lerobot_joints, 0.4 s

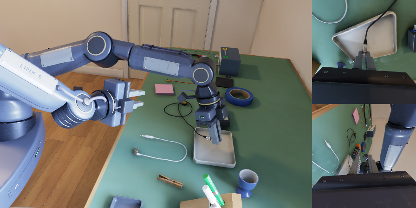R joints -49 31 -36 114 -65 -40 126, 511 64 189, 54 77 -33, 10 33 94, 21. L joints -6 74 20 25 -32 68 -19, 752 75 48, 30 -19 -93, 55 84 0, 8. Torso joints 475. Camera 569 -554 586, -1 83 -56, 100 4 4
{"right_j1.pos": -48.8, "right_j2.pos": 31.2, "right_j3.pos": -35.7, "right_j4.pos": 114.2, "right_j5.pos": -64.6, "right_j6.pos": -39.8, "right_j7.pos": 125.8, "right_grip.pos": 19, "left_j1.pos": -6.0, "left_j2.pos": 73.5, "left_j3.pos": 19.8, "left_j4.pos": 24.8, "left_j5.pos": -31.9, "left_j6.pos": 68.2, "left_j7.pos": -19.0, "left_grip.pos": 8, "t1.pos": 475.1}

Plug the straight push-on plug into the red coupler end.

{"right_j1.pos": -48.8, "right_j2.pos": 31.2, "right_j3.pos": -35.6, "right_j4.pos": 114.2, "right_j5.pos": -64.5, "right_j6.pos": -39.8, "right_j7.pos": 125.8, "right_grip.pos": 19, "left_j1.pos": -5.7, "left_j2.pos": 73.4, "left_j3.pos": 19.7, "left_j4.pos": 25.5, "left_j5.pos": -31.9, "left_j6.pos": 67.7, "left_j7.pos": -18.9, "left_grip.pos": 0, "t1.pos": 475.0}
